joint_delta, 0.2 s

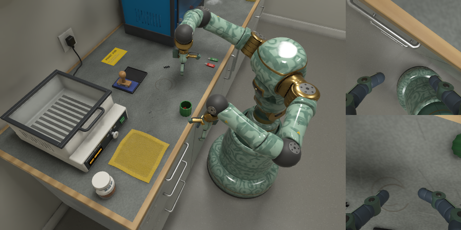R joints 126 37 -90 92 111 -104 -6, 429 -117 970, 0 0 -100, 44 90 0, 26, tips 0 -19 96, 0 18 96. L joints 103 47 -72 103 89 -96 131, 461 147 904, 21 -11 -97, -25 -97 6, 40, tips 0 29 97, 0 -22 97. Torso joints 211. Camera 699 569 1629, -19 -58 -79, -95 32 -1

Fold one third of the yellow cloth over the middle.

R556581461522523480440499t500500500i500500500 L486461499431459561409491t500493500i500504500
